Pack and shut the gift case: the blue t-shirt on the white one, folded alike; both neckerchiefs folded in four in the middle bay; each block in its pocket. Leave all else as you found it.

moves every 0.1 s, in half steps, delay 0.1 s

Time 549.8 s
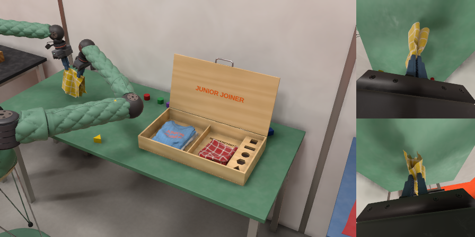C535 R360747720458588524451500413011e448726603 L342739731515599492549500587003e208673725

R496500499509500518500 L499484497
R494498501509500518500 L501484498
R494500501511500517500 L501484498
R494500501511500517500 L499484497
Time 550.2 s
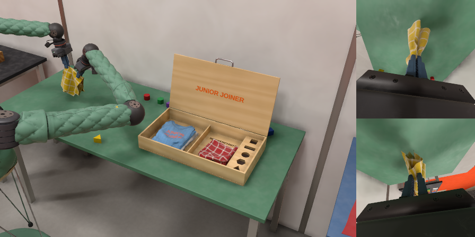C535 R359747721447579530451500413011e449733599 L342737731515599492549500587003e208672725

R494498501509500516500 L499486497
R496498499505500511500 L499488497
R497498498503500507500 L499490497
R497500498502500504500
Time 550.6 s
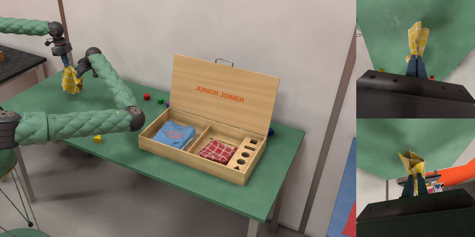C535 R358747721442574533451500413011e449738597 L342735730515599492549500587003e208672725

hold
hold
hold
hold
